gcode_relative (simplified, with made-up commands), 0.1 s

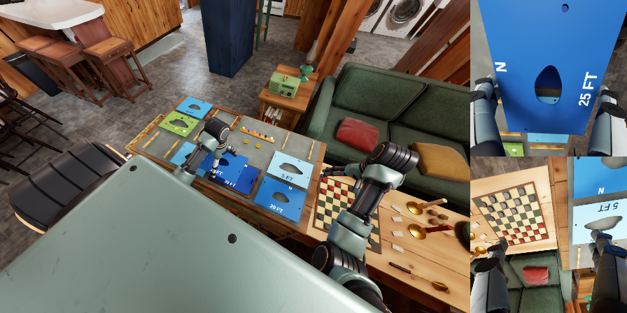R 544 -196 176, 16 0 -99, 0 100 0, 126, tips 0 -75 146, 12 74 147, -12 74 147. L 397 290 101, 0 0 -100, -100 -10 0, 126, tips 0 83 141, 12 -82 142, -12 -82 142. Base. Head 32 58. Camera 112 38 757, 45 28 -85, 53 -85 0

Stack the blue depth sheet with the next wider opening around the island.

T1 G91 G1 X0.0 Y-0.4 Z-0.1
T2 G91 G1 X2.5 Y-16.5 Z0.2
